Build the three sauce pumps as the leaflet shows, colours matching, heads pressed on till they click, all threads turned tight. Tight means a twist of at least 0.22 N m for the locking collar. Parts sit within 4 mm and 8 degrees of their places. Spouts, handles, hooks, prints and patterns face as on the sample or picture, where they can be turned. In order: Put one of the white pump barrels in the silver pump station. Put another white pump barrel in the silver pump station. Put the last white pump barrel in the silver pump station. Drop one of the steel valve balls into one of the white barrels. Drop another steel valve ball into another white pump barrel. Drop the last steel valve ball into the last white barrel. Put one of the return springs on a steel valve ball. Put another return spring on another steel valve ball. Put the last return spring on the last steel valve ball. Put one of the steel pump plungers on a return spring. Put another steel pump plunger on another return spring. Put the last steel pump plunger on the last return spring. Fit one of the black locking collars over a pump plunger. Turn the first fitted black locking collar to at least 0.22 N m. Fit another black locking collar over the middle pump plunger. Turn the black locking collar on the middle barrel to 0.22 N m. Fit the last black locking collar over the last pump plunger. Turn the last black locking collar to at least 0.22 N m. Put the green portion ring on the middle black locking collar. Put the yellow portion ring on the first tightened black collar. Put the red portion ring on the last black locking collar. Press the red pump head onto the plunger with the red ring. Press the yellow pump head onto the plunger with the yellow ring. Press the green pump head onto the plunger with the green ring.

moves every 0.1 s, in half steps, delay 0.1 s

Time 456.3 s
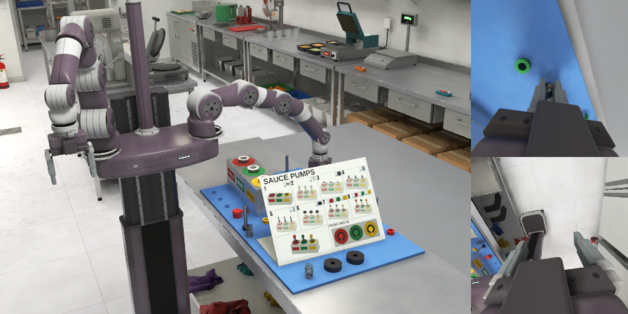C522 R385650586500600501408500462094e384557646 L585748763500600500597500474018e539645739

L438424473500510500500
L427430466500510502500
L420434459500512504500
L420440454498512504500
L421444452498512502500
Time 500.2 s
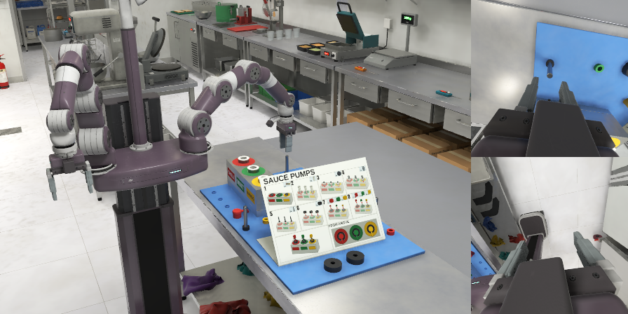C522 R373674613500600501408501461094e372582672 L555722810499600499535500406044e512623775

hold
hold
hold
hold
L498510498
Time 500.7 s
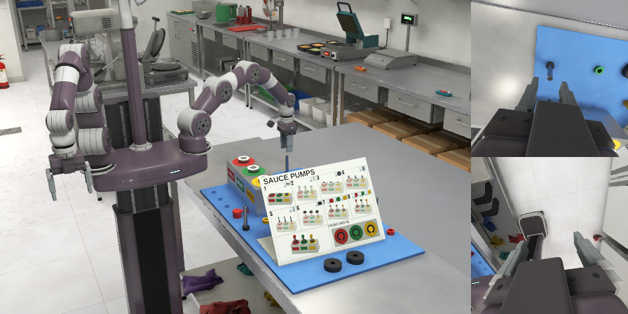C522 R373674613500600501408501461094e372582672 L555722811500600500535500406044e512623775

L498524496
L498538496
L498546498
L500538498
L498528498
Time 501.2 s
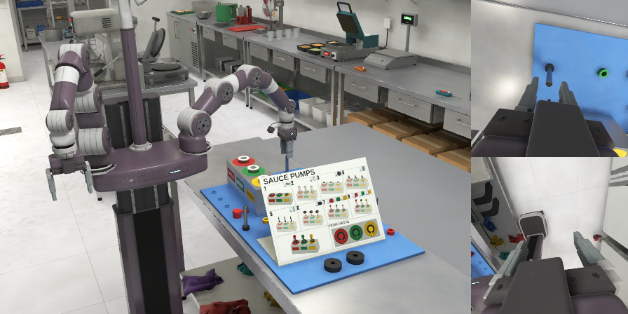C522 R373674613500600501408501461094e372582672 L555730810500600500535500406044e514628777

hold
L498502500
hold
L498498498500500500462
hold
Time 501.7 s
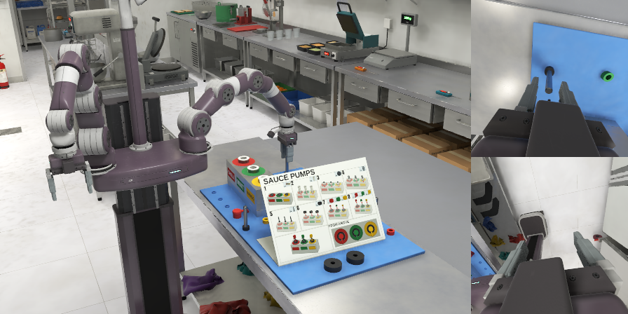C522 R373674613500600501408501461094e372582672 L555734810500600500535500406044e515631777

hold
hold
hold
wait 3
L496496498
hold
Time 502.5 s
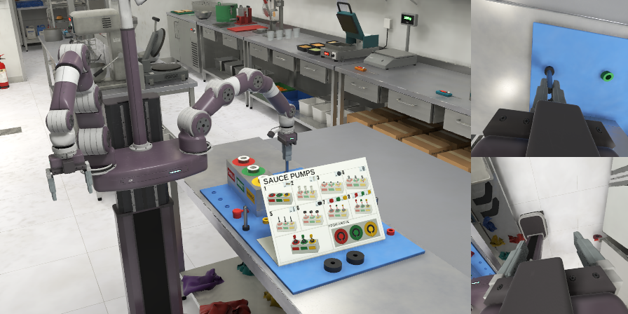C522 R373674613500600501408501461094e372582672 L555734810500600500535500406012e515631777

hold
hold
L498482498
L497462494
L486446476
L472436457
